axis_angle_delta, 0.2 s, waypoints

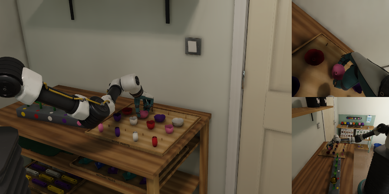R 480 -660 40, 0 -1 -100, 74 -67 0, 50, tips 15 13 124, 24 77 125, 6 78 125, -10 40 64, -21 40 57. Base. Camera -957 -462 693, 92 -14 -37, -17 -98 -5

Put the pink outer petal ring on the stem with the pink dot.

position: 0.0 0.2 2.1; gripper: 3.5; thumb: 0.0 0.5 0.0; index: 0.0 -0.3 0.0; middle: 0.0 -0.3 -0.1; ring: 0.0 0.0 -0.3; little: 0.0 0.0 -0.2
base: 0.0 0.0 0.0
